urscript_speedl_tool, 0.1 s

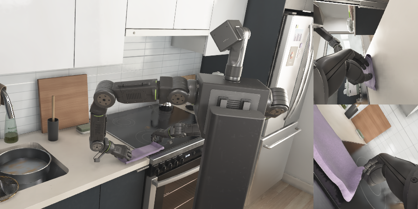R 82 807 1633, -21 92 34, -83 -35 43, 2, tips 12 37 100, 18 51 104, 3 52 104, -10 55 102, -23 57 92. L -77 815 1429, 27 69 67, -96 11 27, 19, tips 12 -24 104, 18 -57 105, 3 -55 105, -11 -54 102, -23 -56 92. Camera 1739, 4 33 94, 99 -11 0

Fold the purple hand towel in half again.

speedl(in_tool([0.001, -0.012, 0.000, -0.13, 0.04, -0.06]), a=5) # right
rq_move(203) # right
set_thumb([0.000, 0.000, 0.000]) # right
set_index([-0.012, 0.008, 0.002]) # right
set_middle([0.000, 0.000, 0.000]) # right
set_ring([0.000, 0.000, 0.000]) # right
set_little([0.000, 0.000, 0.000]) # right
speedl(in_tool([0.000, 0.000, 0.000, 0.00, 0.00, 0.00]), a=5) # left
rq_move(235) # left
set_thumb([-0.004, -0.015, 0.000]) # left
set_index([0.000, 0.000, 0.000]) # left
set_middle([0.000, 0.000, 0.000]) # left
set_ring([0.000, 0.010, 0.001]) # left
set_little([-0.001, 0.013, -0.010]) # left
